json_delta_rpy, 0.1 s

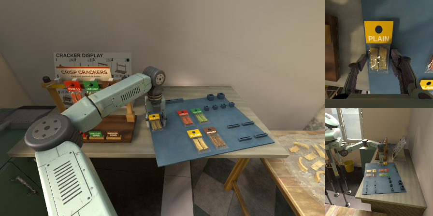R 732 -176 27, 0 -1 -100, -13 -99 1, 63. Base. Head -20 36. Camera 238 -30 492, 76 -28 -59, -34 -94 0

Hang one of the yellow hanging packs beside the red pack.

{"arm": {"grip": 0.46}}
